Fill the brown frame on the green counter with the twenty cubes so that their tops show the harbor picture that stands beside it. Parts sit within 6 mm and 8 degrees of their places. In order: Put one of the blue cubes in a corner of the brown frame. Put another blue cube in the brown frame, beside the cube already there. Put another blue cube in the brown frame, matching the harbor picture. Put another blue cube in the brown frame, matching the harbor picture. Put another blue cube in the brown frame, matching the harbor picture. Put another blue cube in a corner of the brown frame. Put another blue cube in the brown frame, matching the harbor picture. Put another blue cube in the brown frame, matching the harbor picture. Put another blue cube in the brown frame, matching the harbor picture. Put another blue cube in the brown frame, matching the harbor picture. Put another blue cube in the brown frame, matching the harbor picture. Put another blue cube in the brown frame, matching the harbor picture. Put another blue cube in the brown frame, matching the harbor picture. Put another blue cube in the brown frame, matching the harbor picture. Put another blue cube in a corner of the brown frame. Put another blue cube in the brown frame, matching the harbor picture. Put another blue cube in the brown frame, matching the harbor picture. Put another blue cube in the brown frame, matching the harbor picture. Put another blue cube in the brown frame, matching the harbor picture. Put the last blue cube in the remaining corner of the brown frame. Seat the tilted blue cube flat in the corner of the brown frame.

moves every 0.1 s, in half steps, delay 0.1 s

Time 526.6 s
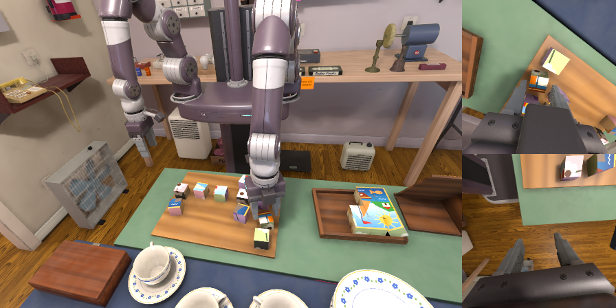C537 R418621423500600499490499401060e431498444 L516638359500600500401500487049e526522394

hold
L503498500
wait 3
L501508501
L501518501
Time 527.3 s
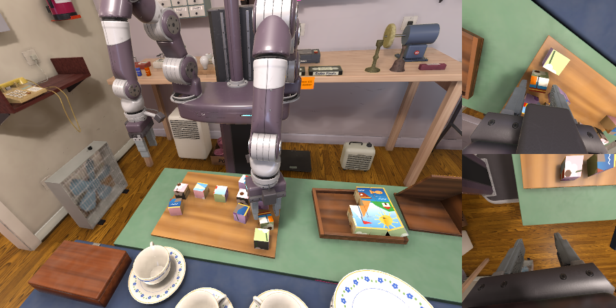C537 R418621423500600499490499401060e431498444 L516638359500600500401500487049e526522394

L501524501
L501526501
L500516503
hold
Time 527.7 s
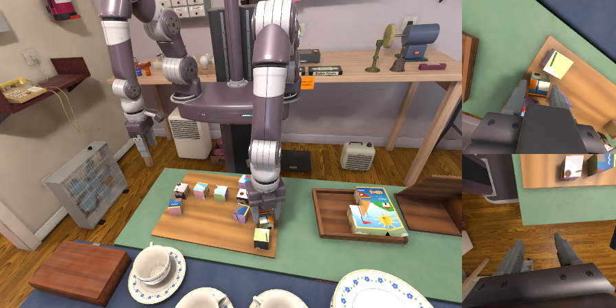C537 R418621423500600499490499401060e431498444 L516643359500600500401500487049e525525392

hold
L501500501500500500460
L501500501500500500460
L501500501500500500490
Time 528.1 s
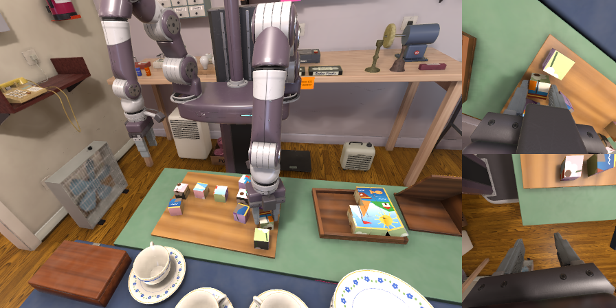C537 R418621423500600499490499401060e431498444 L516644359500600500401500487038e525526392

L501500501500500500490
L501500501500500500490
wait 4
R519500488500492500500 L501478501
R536502471500484500500 L504456501
R553506457500476500500 L514438503500502500500
